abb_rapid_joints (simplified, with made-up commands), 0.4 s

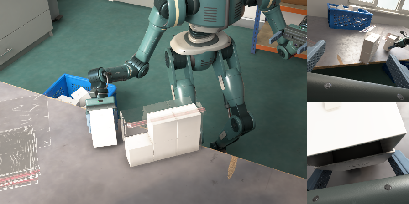R joints -4 23 55 100 -136 81 -35, 365 -603 60, 68 -11 -72, -16 -99 0, 89. L joints 17 21 4 128 -95 70 -31, 430 109 319, 43 -90 -7, -90 -42 -4, 110. Torso joints 338. Camera 1545 -754 1104, -75 23 -62, 31 95 -3
T_ROB_R: MoveAbsJ [-3.7,23.5,54.9,99.9,-135.7,80.6,-34.8], v10, fine, tool0;
T_ROB_R: g_MoveTo 89.4;
T_ROB_L: MoveAbsJ [17.1,21.3,4.0,128.4,-95.1,69.8,-30.6], v10, fine, tool0;
T_ROB_L: g_MoveTo 110.0;
Set_torso [337.5];

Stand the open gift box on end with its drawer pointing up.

T_ROB_R: MoveAbsJ [-3.3,22.3,55.1,99.0,-136.3,79.7,-36.5], v30, fine, tool0;
T_ROB_R: g_MoveTo 87.0;
